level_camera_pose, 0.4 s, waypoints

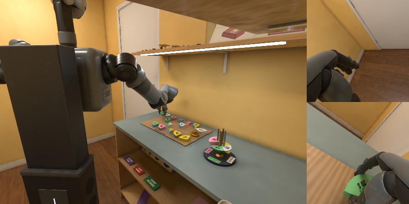R 82 422 1236, 1 100 -7, -53 7 84, 72, tips 16 32 123, 27 87 125, 6 153 101, -16 87 121. L -763 88 1047, 1 100 -1, -6 0 -100, 96, tips 17 13 122, 29 -106 123, 6 -107 125, -18 -107 121. Base. Camera 495, 0 25 97, 100 1 0
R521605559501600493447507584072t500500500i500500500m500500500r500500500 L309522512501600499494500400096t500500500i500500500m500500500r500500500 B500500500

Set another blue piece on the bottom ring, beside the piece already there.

R536595526502600493432507573057t501508498i499494500r500498500 L309522512501600500494500400096
